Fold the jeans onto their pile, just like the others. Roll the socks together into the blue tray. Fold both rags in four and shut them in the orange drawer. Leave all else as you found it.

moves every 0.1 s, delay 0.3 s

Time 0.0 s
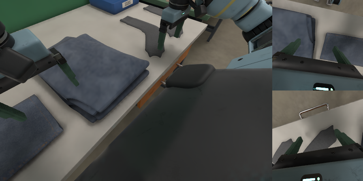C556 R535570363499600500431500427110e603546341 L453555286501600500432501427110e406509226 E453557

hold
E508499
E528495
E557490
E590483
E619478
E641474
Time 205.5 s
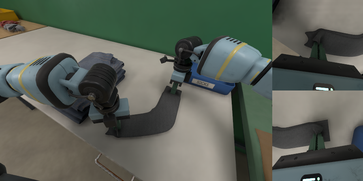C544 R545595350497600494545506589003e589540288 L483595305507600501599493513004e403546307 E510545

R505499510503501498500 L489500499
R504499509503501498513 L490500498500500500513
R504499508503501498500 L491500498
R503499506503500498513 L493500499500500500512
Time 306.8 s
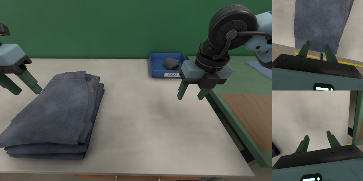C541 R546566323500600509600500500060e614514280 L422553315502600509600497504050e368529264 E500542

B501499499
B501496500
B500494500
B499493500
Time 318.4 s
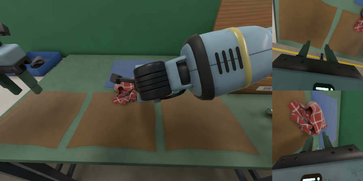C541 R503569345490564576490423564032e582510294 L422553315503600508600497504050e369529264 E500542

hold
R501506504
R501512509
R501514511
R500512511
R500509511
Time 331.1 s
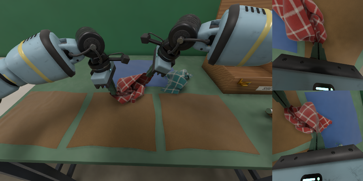C541 R513565356466586538514465593002e597520293 L477578342518598509492511401002e405542296 E500542

R509490496 L492477512506496496500
R509489496499500498500 L493477511506496497500
R509488497499500498500 L493477511506496497500
R508487497500500498500 L493477511506496497500
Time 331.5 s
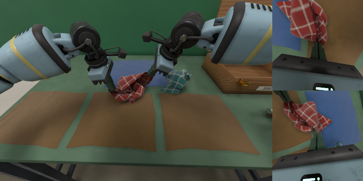C541 R516562355466586538514465593002e599518292 L475572346521597515495516401002e403539295 E500542

R508486497 L493476510506496496500
R507484498500500499500 L494474508506496496500
R507484498500500498500 L494474507506496497500
R507483498500500498500 L495474507506496497500
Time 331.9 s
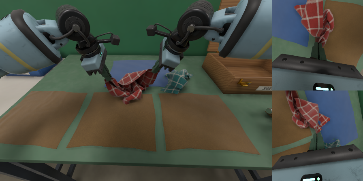C541 R519557354468587538513464593002e601516290 L472562350525594524502525403002e400535293 E500542

R507482499 L495474506506496496500
R507482500500500499500e500489495 L495474504506496497500
R507481501501501499500 L495472502506497498500
R506478501503501500500 L496471501505498499500
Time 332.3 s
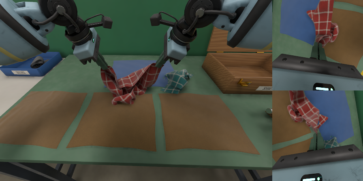C541 R522550353470588538512464593002e601513288 L470551353528590534509532406002e398532292 E500542

R506476501504501500500 L496472502504499499500
R506475501504502500500 L496472502504499499500
R505473501504502501500 L496470501504499499500
R505471501504501501500 L496469501504498500500
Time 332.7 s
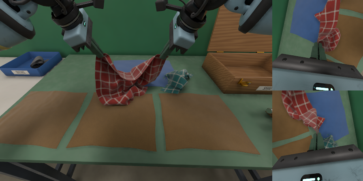C541 R525540353471587541513461591002e602508286 L468539353529586541513539409002e397527290 E500542

R505470502504501501500 L497469501504498500500
R505468502504502501500 L497469501504498500500
R505467501504502500500e498494498 L496468502505499499500
R504465501505502500500e497495499 L497467501505499499500
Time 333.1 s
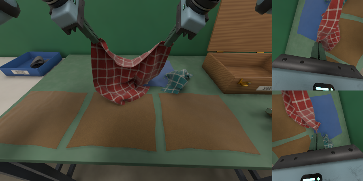C541 R527528354471583547515456588002e603505283 L466526354528584547516544412002e398521290 E500542

R504465502505502501500e495497501 L497467501504499499500
R505463502504501501500e493494500 L498467501504498500500
R505462502504501500500e491492500 L498465502504498500500
R503462501504501500500e490493501 L499467501504499500500
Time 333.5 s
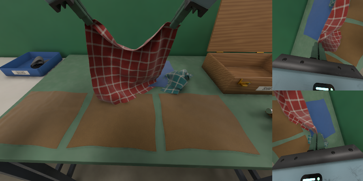C541 R529513354472580553518450585002e601502283 L465512354529580553518550415002e401515288 E500542

R502477500503501500500e493497502 L499480500503499499500
R501492501
L500500501
hold
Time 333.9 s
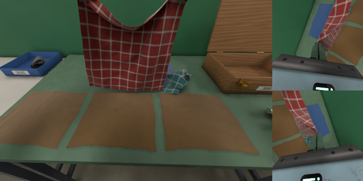C541 R531499354472577557519446582002e598500283 L464499354528577557520554418002e404508287 E500542

hold
L500500500
hold
hold
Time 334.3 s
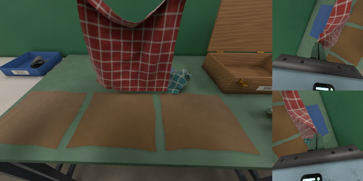C541 R531499355472577557519446582002e597500283 L464499354528577558520554418002e404508287 E500542

hold
hold
hold
hold
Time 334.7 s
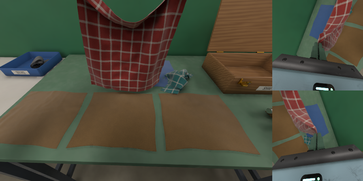C541 R531499355472577557519446582002e597500283 L464499355528577558520554418002e404508287 E500542

hold
hold
hold
hold
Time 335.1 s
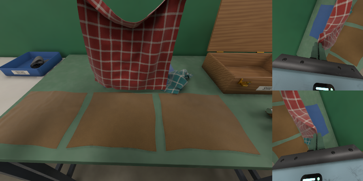C541 R531499355472577557519446582002e597500283 L464499355528577558520554418002e404508287 E500542

hold
hold
hold
hold
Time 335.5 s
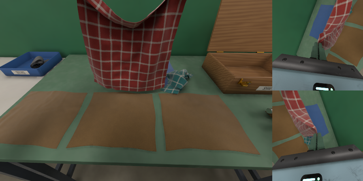C541 R531499355472577557519446582002e597500283 L464499355528577557520554418002e404508287 E500542

R502500491497499500500 L499500491497501500500
R505499482494498501500 L499499483494502500500
R507498478492498501500 L498498478492503500500
R507499478492497500500 L499498478492503500500
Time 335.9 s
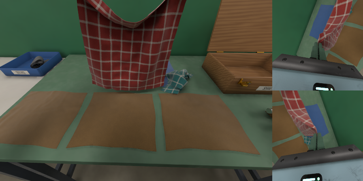C541 R531499353472578556519447583002e598500283 L464499353528578556520553417002e404508287 E500542

R507499479492497500500 L498499479492503500500
R506499479492497500500 L498500479492503500500
R506499479492497500500 L498499479492503500500
R506499479492497500500 L499498479493502500500e498494496
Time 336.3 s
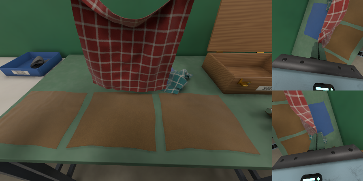C541 R534499344469583546516457589002e601499281 L463499344531583546516543411002e403507286 E500542

R507498479492498500500 L499498479493502500500
R506499480493498500500 L498499480493503500500
R504499487496498500500 L499500488495502500500
L500500496
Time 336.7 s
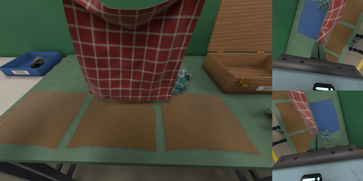C541 R537498335468588535512467594002e603499279 L463498335532588536513533407002e402505284 E500542

R500500500
hold
hold
hold
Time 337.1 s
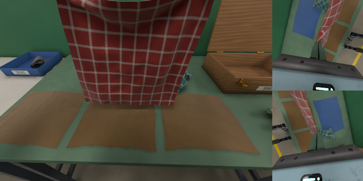C541 R538498332467589531510471595002e604499279 L463498332533589531511529405002e401505284 E500542

hold
hold
hold
hold
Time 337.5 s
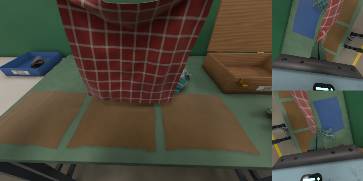C541 R538498332467589531511470595002e604499279 L463498332533589531511529405002e401505284 E500542

hold
hold
hold
hold
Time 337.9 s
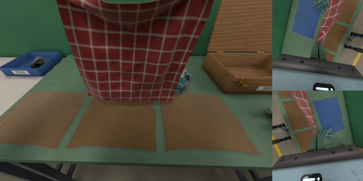C541 R538498332467589531511470595002e604499279 L463498332533589531511529405002e401505284 E500542

hold
hold
hold
B500502500
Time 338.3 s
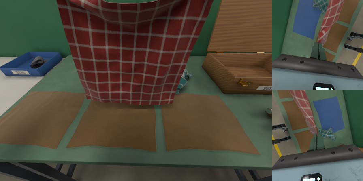C541 R538498332467589531511470595002e604499279 L463498332533589531511529405002e401505284 E500542

B500503500
B500505500
B500507500
B500509500
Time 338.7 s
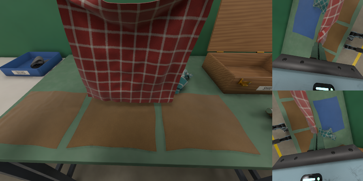C541 R538498332467589531511470595002e604499279 L463498332533589531511529405002e401505284 E500542

B500511500
B500513500
B500514500
B500516500
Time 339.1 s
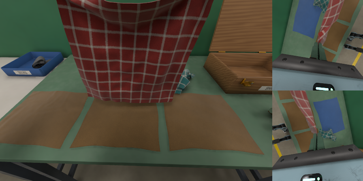C541 R538498332467589531511470595002e604499279 L463498332533589531511529405002e401505284 E500542

B500518500
B499519500
B499521500
B500523500
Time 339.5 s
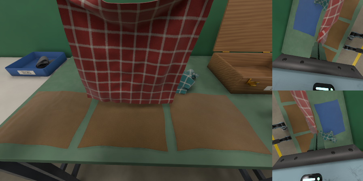C541 R538498332467589531511470595002e604499279 L463498332533589531511529405002e401505284 E500542

B500524500
B500525500
B500527500
B500529500
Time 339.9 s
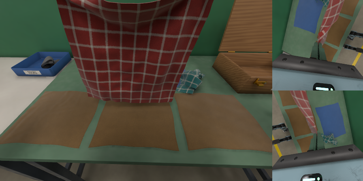C541 R538498332467589531511470595002e604499279 L463498332533589531511529405002e401505284 E500542

B499530501
B499531501
B500532500
B500533500
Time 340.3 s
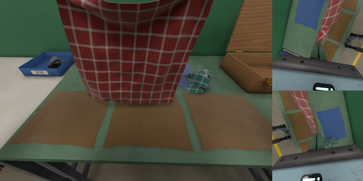C541 R538498332467589531511470595002e604499279 L463498332533589531511529405002e401505284 E500542

B500534500
B499536500
B499537500
B500537500
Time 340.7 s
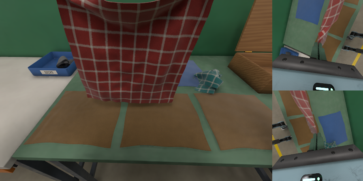C541 R538498332467589531511470595002e604499279 L463498332533589531511529405002e401505284 E500542

B500538500
B500539500
B499539500
B499540500
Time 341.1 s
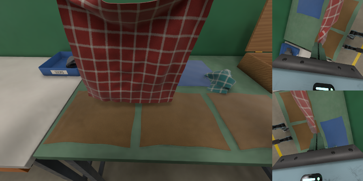C541 R538498332467589531511470595002e604499279 L463498332533589531511529405002e401505284 E500542

B500541500
B500541500
B500541501
B499541501
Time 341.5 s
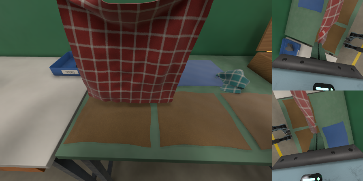C541 R538498332467589531511470595002e604499279 L463498332533589531511529405002e401505284 E500542

B499541500
B499541500
B500542500
B500542500
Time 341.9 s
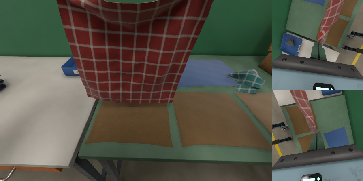C541 R538498332467589531511470595002e604499279 L463498332533589531511529405002e401505284 E500542

B500541500
B500541500
B499541500
B499540500
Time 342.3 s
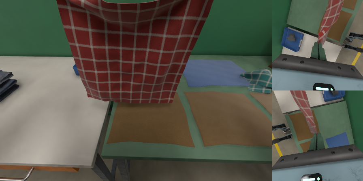C541 R538498332467589531511470595002e604499279 L463498332533589531511529405002e402505284 E500542

B500539500
B500539500
B500538500
B499538501
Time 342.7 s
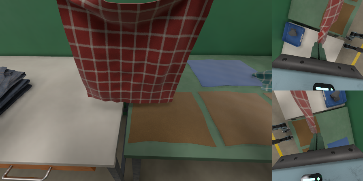C541 R538498332467589531511470595002e604499279 L463498332533589531511529405002e402505284 E500542

B499537501
B499536500
B500535500
B500534500
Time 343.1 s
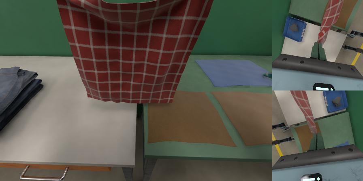C541 R538498332467589531511470595002e604499279 L463498332533589531511529405002e401505284 E500542

B500532500
B500531500
B500530500
B499529500
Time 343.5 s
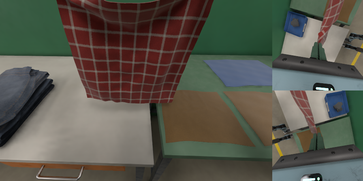C541 R538498332467589531511470595002e604499279 L463498332533589531511529405002e402505284 E500542

B499528500
B500526500
B500525500
B500523500
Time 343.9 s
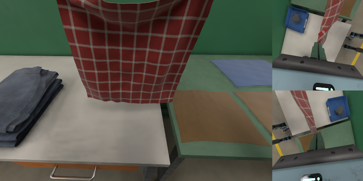C541 R538498332467589531511470595002e604499279 L463498332533589531511529405002e401505284 E500542

B500521500
B500520500
B500518500
B500517500
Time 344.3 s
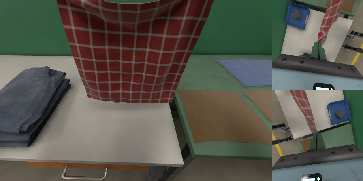C541 R538498332467589531511470595002e604499279 L463498332533589531511529405002e402505284 E500542

B500515500
B499513500
B499511500
B500509500
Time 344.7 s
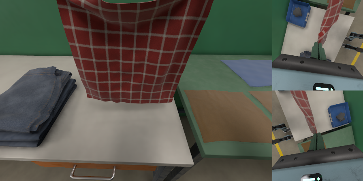C541 R538498332467589531511470595002e604499279 L463498332533589531511529405002e402505284 E500542

B500508500
B500506500
B500504500
hold
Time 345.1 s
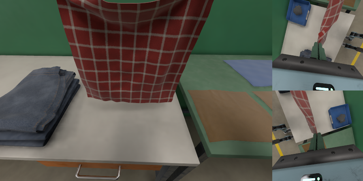C541 R538498332467589531511470595002e604499279 L463498332533589531511529405002e401505284 E500542

hold
hold
hold
hold
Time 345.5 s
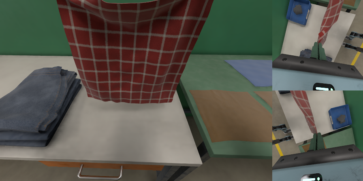C541 R538498332467589531511470595002e604499279 L463498332533589531511529405002e401505284 E500542

hold
hold
hold
hold
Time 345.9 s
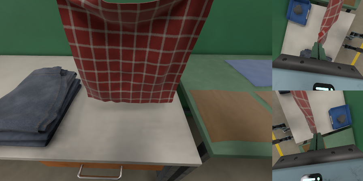C541 R538498332467589531511470595002e604499279 L463498332533589531511529405002e401505284 E500542

hold
hold
hold
hold
hold
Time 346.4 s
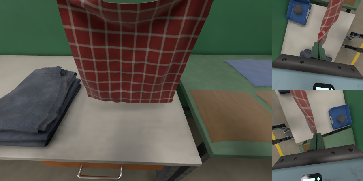C541 R538498332467589531511470595002e604499279 L463498332533589531511529405002e401505284 E500542

hold
R498501478497499500500 L496501478497501500500
R495502457494498500500 L492502457494502500500e480501488
R495504451493497500500 L491504452493503500500e477497483
R495506458492497500500 L491506458492503500500e481499486
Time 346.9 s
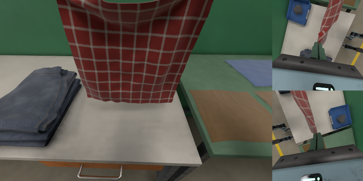C541 R538498331467589531510471595002e605499278 L462498331533589531511529405002e400505283 E500542

R496509469491497500500 L493509468491503500500e486504492
R497511477491497500500 L494511476491503500500
R498512483492497500500 L495512483492503500500
R499513489493498500500 L496513490493503500500
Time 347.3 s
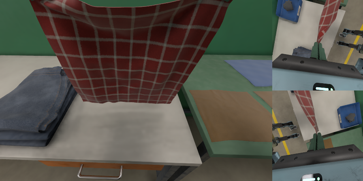C541 R536500312467592521507480598002e609500276 L459500312534592521507520402002e392505278 E500542

R500517499495498500500 L498517499495502500500
R501523509497499500500 L499523509497501500500
R501526517 L499526517e494512501
R501528521499500500500 L499528521499500500500e494506498
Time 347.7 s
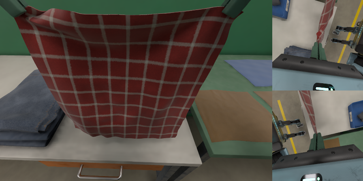C541 R535506306466594510503491600002e611503277 L457506306534593509503509400002e389509278 E500542

R501527523500500500500 L499526523e496507500
R501524524501500500500 L499524524501500500500
R500522526502501500500 L500522526502499500500
R500522528502501500500e498509506 L500521528502499500500
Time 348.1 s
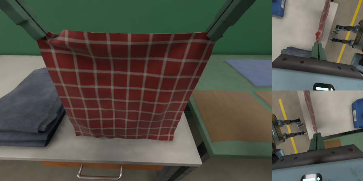C541 R536517313466594507503493600002e612509279 L457517313534594507502506400002e387514278 E500542

R500522530502501500500e497508506 L500521530502499500500
R501521531502501500500 L500521531502500500500
R501521532502501500500 L500521532502500500500
R501520533502501500500 L500521533502499500500
